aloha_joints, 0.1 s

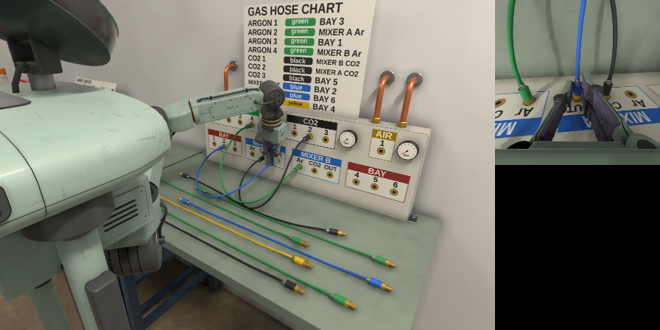R joints -49 109 83 85 -97 -92 -37, 825 61 100, 22 9 -97, 0 100 9, 15. Torso joints 551. Base. Camera -8 -458 519, 73 55 -41, 60 -80 -1
[-0.858, 1.909, 1.444, 1.480, -1.695, -1.603, -0.642, 0.12, 0.551, 0.000, 0.000, 0.000]

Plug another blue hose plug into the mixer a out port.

[-0.842, 1.904, 1.449, 1.454, -1.677, -1.588, -0.630, 0.00, 0.551, 0.000, 0.000, 0.000]
